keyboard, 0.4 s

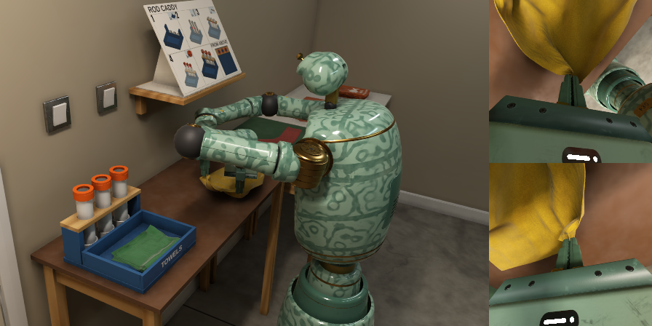R -99 753 1524, 2 100 1, -70 2 -72, 2. L 33 747 1390, -1 98 21, 100 2 -4, 2. Base. Camera 805, 3 42 91, 100 -7 0

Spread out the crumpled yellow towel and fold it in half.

R> d77 r19 w13 k5 e25 l4 x2 L> d5 r17 s34 i1 e9 l1 x1
